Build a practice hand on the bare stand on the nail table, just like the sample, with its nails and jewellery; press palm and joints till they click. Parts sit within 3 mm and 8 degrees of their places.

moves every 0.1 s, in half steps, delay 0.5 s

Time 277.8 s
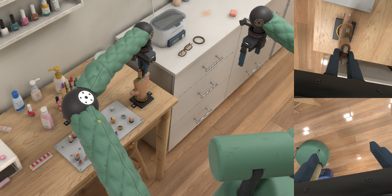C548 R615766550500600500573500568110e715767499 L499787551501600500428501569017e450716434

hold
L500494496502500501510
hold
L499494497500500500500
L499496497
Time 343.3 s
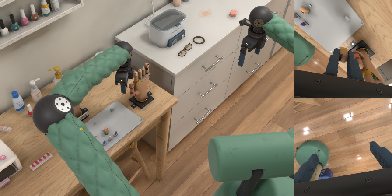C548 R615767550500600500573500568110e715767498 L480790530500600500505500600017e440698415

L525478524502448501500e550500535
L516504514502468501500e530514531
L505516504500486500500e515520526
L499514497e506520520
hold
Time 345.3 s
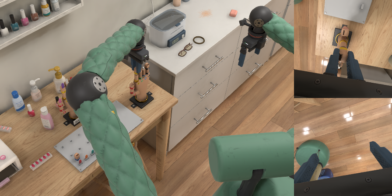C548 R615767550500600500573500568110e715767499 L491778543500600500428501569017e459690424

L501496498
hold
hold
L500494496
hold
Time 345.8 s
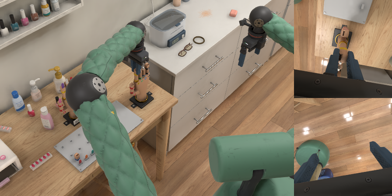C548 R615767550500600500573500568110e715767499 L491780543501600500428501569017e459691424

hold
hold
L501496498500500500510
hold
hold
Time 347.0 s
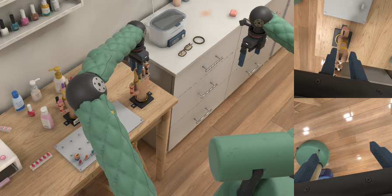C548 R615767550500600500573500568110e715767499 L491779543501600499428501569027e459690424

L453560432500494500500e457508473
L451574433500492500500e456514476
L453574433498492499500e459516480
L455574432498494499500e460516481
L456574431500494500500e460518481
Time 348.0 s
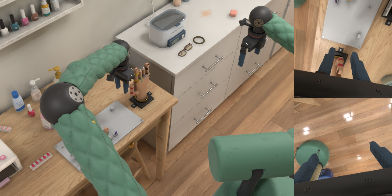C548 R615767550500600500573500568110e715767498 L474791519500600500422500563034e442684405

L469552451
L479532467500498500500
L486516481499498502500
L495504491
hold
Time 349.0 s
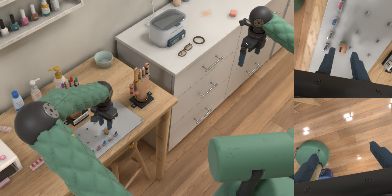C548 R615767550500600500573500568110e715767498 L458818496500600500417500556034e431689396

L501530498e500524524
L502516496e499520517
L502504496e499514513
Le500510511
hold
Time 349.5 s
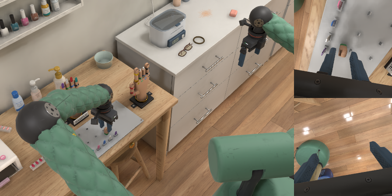C548 R615767550500600500573500568110e715767498 L458824496500600499417500556031e431692399

L499498497500500500469
hold
hold
hold
hold
hold
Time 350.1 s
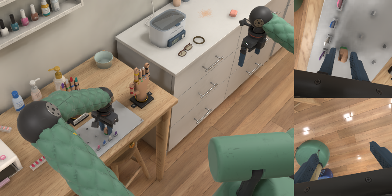C548 R615767550500600500573500568110e715767498 L458826496500600500417500556031e430693400

L502476501
L505454504
L518430523502502501500e515484505
L533420540500504500500e527484518
L543414556500506500500e535488530
L546416559500506500500e535494535
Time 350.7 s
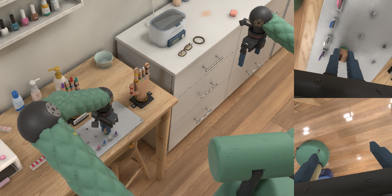C548 R615767550500600500573500568110e715767498 L458825496500600499417500556017e430693399

L545414561500506500500e538496538
L545416561500506500500e539498541
L546418559501506498500e540500544
L546418559501506498500e544502545
L546416559500506500500e547504547
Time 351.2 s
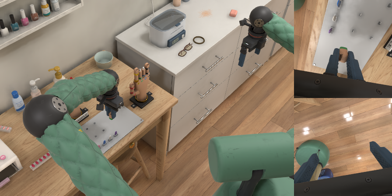C548 R615767550500600500573500568110e715767498 L467805508500600500419500559017e437686401

L548416560500506500500e548506549
L549414563502506501500e553506554
L545418561502506501500e555510555
L548422565502508501500e559518559
L550436566500508500500e563526567
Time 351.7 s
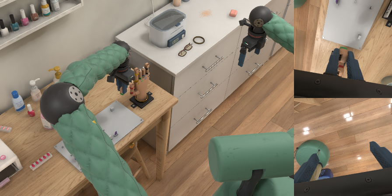C548 R615767550500600500573500568110e715767498 L479784525500600499423501563017e448684409

L539488550e547536562
L526538531500502500500e527544553
L510552513e512542538
L501538503
L500518496
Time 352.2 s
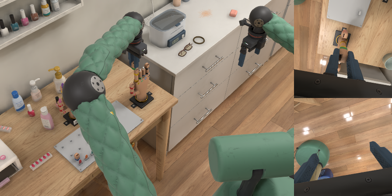C548 R615767550500600500573500568110e715767499 L492763543500600499427500568017e462684421

hold
L502496496502500501500
hold
hold
L499504497
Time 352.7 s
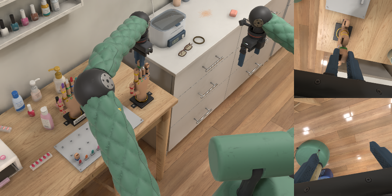C548 R615767550500600500573500568110e715767499 L495773547500600499427501569017e464689427

L499510497
L499516497
L499518497
L499518497
L499520497
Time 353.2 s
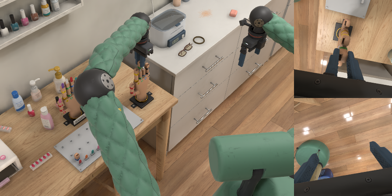C548 R615767550500600500573500568110e715767499 L495773547499600500428500569017e464689427

L499518497
hold
L499502497
L499496497
hold
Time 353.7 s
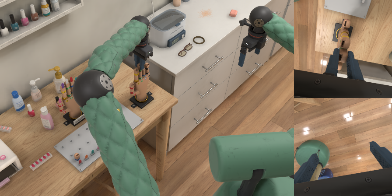C548 R615766550500600500573500568110e715767499 L495777547500600500427500569017e463691428

hold
L500496496
hold
hold
hold
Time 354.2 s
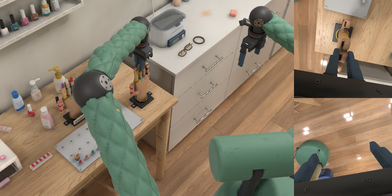C548 R615767550500600500573500568110e715767499 L495778547500600499427500569017e463692428

hold
L499494497
hold
hold
L500494496500500500510
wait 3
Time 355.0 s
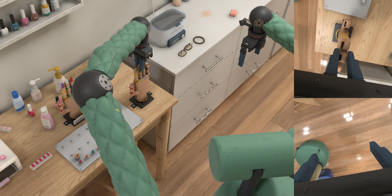C548 R615767550500600500573500568110e715767499 L495778547500600499428500569017e463691427

L499488497e513508515
L499470497e515502511
L494444489500508500507e507494499
L484426476500522500500e489492484
L467444455500542500500e464494471
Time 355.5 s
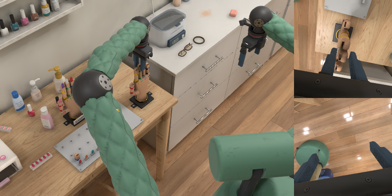C548 R615767550500600500573500568110e715767499 L495777547500600499428500569027e463691427

L452488435500560500500e438508462
L441528424500570500500e420524458
L438546423500576500500e412534457
L440550422500576500500e414538456
L442550422498574499500e419544456
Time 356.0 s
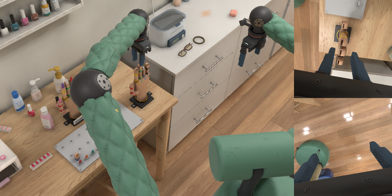C548 R615767550500600500573500568110e715767499 L492765543499600500440500580034e459686421

L443550421498576499500e420548454
L442550422500576500500e422550453
L440548422500574500500e426552450
L439552419498574499500e429556447
L442550422498574499500e436554446
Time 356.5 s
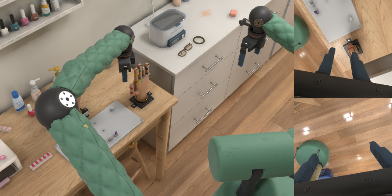C548 R615767550500600500573500568110e715767498 L477775525499600500496500600034e441689409

L440552422500576500500e437556444
L440550422500578500500e440556439
L442548422500576500500e446556439
L440550422500576500500e449558436
L440550422499576502500e454556436
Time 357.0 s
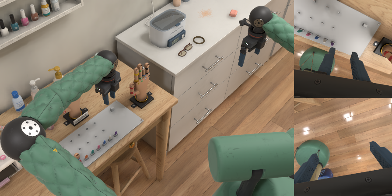C548 R615767550500600500573500568110e716767498 L462789505500600500560500580034e420700392

L441550420499576502500e458556436
L441550420498576499500e462554433
L443548425498572499500e466552433
L449544432500566500500e474544440
L462534446500552500500e482532455
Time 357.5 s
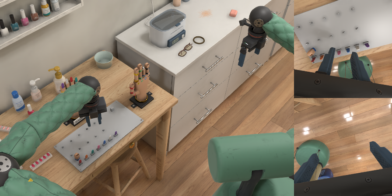C548 R615767550500600500573500568110e716767498 L446803485500600501597500523034e404714372

L471522461500536500500
L484512478500520500500
hold
L500498496
hold
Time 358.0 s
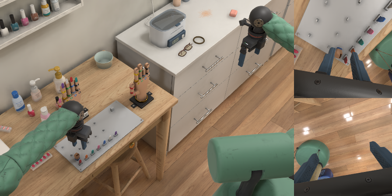C548 R615766550500600500573500568110e716767498 L431816465500600500590500456034e393727349

hold
L501516498500500500491
L501536498
L499540497
L499532497500498500500
L501516498
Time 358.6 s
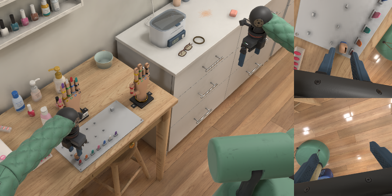C548 R615767550500600500573500568110e716767498 L429818462500600500586500448034e392729346

L501506498
L501498498e503494512
L501498498500500500475e503494512
Le501502512
hold
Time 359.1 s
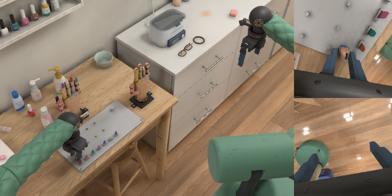C548 R615767550500600500573500568110e716767498 L429826462501600500586499449025e391734347

hold
hold
hold
hold
hold
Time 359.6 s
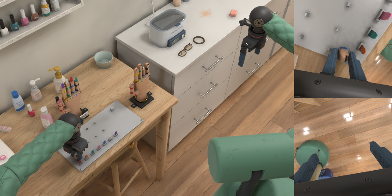C548 R615767550500600500573500568110e716767498 L429827463500600500586500449017e391733348

L501498498
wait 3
L501480498
L505460504
L522442525502502501500
L540434548500504500500e518466558
L551434564500506500500e525464578
L556436571500506500500e528472586
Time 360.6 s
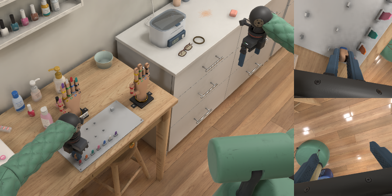C548 R615767550500600500573500568110e716767498 L429827463500600500586499449017e391733348

L557440569500506500500e529474583
L557438569e533474584
L557438569500504500500e536478583
L555440568500506500500e538480582
L556438571503506499500e541480581
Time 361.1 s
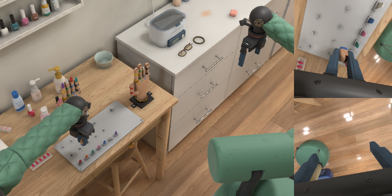C548 R615767550500600500573500568110e716767498 L439810476500600500584500446017e396724360

L558438571503506499500e545480583
L557440569500506500500e547482582
L557440569500506500500e551484583
L555440568e552486580
L555440570502504501500e557486579
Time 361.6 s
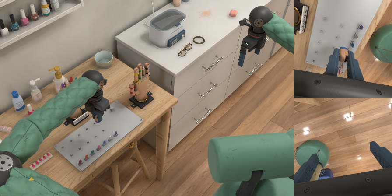C548 R615767550500600500573500568110e715767498 L454795495500600500582500442017e405716380

L555440568502506501500e560488578
L557438569502506501500e564488578
L555440568500506500500e567492577
L555440568501506498500e571494577
L555440568e574496576
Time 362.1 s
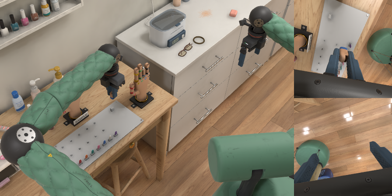C548 R615767550500600500573500568110e716767498 L468781512500600499579499439017e415711395

L557440569502504501500e580498576
L559444570502506501500e586500579
L557458569502506501500e588508578
L550498561502506501500e575526572
L540542548e554542561
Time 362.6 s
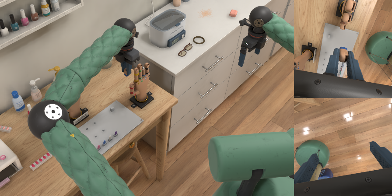C548 R615767550500600500573500568110e715767498 L483766531501600499576499435017e431707412

L520570524e523548543
L505574504e503546528
L498560495e498540519
L500538496e505530518
L501514498
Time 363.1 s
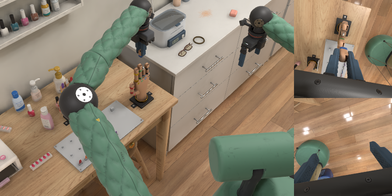C548 R615767550500600500573500568110e715767499 L498760550500600499572499431017e452708431

hold
hold
L500496496
hold
hold
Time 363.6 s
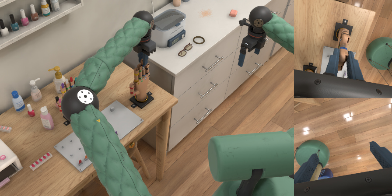C548 R615767550500600500573500568110e715767498 L499774552500600500572500431017e451714433

hold
L500496496
hold
hold
hold
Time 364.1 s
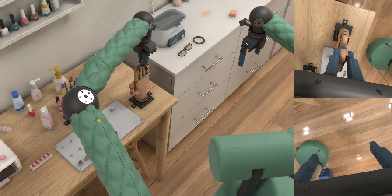C548 R615767550500600500573500568110e715767499 L499774551500600500572500431017e451714433

L500502496
L500510496
L499516497
L501518498
L502520496
L500522496
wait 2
L499502497
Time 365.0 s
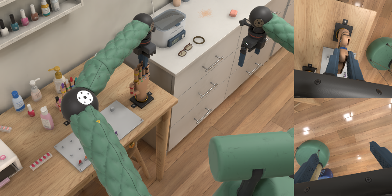C548 R615767550500600500573500568110e715767499 L499777551500600500572500431017e450715433

L499496497
hold
hold
hold
L500496496500500500510
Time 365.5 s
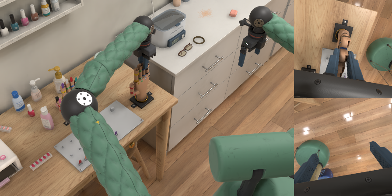C548 R615767550500600500573500568110e715767499 L499779551500600500572500431017e449717434

hold
hold
hold
L499484497e517500512
L499466497e519494511
L499440493e521484507
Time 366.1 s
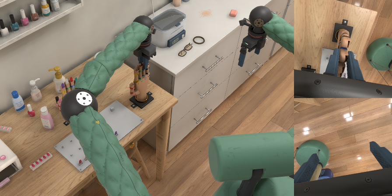C548 R615767550500600500573500568110e715767499 L499779551501600500572499431023e449717434

L497416488e520476500
L483422469500500500497e498472484
L462468437e460486463
L447514418e433502449
L445546417e428518449
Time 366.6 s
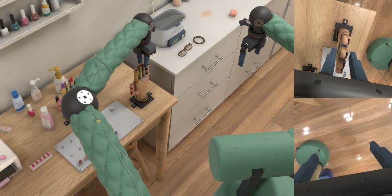C548 R615767550500600500573500568110e715767498 L499773551500600499572499431027e450713433

L450560419500500500500e434522451
L454562421e438526453
L455562419e438530451
L452560420e443528451
L450562419e445528450
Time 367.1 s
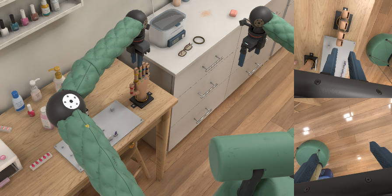C548 R615766550500600500573500568110e715767499 L491766538500600500573500431024e442707423

L451560422e450530450
L450564419e451532448
L452562420e452534446
L452560420e454532445
L452560420e457534444
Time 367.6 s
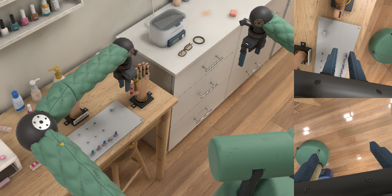C548 R615767550500600500573500568110e716767498 L478784518500600500572500431024e423712406

L450562419e459534443
L451562422e462534442
L455558424e466534444
L458552431e470532448
L467540446
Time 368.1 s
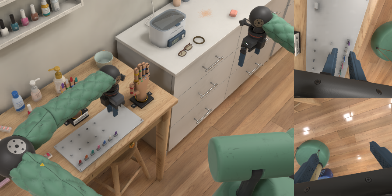C548 R615767550500600500573500568110e716767498 L465801497500600500572500431024e409718389

L478528460
L486514477
L496506489
hold
hold
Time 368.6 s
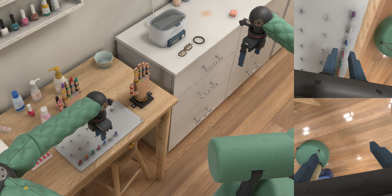C548 R615767550500600500573500568110e716767498 L453817477500600500572500431024e398726369

L499496497
L499504497500498500491
L499520497
L499528497
L498526499e500514515
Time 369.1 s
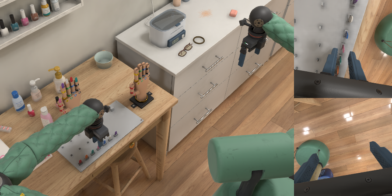C548 R615767550500600500573500568110e716767498 L451820475500600500572500431024e397728366

L501516498
L501506498
L501500498
L501498498502500501485
hold
hold
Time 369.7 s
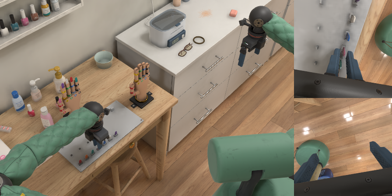C548 R615767550500600500573500568110e715767498 L451825475500600500573500432015e396730367

L499498497
hold
hold
hold
hold
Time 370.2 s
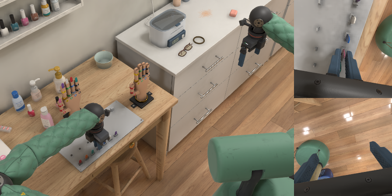C548 R615767550500600500573500568110e716767498 L451826475500600500573500432001e396731368

L501500498
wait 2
L500480500
L503456503
L513430521e515474522
L526418540e525466544
L539422561e534468567
L545436576e540474583
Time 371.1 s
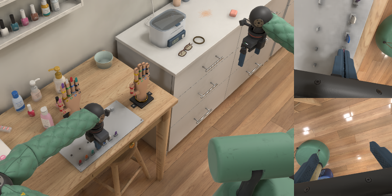C548 R615767550500600500573500568110e716767498 L451825475500600500573500432001e396730368

L549448583500502500500e544482589
L550452585e548486591
L552452586502500501500e552486590
L552452586e555490589
L553452584e557494588
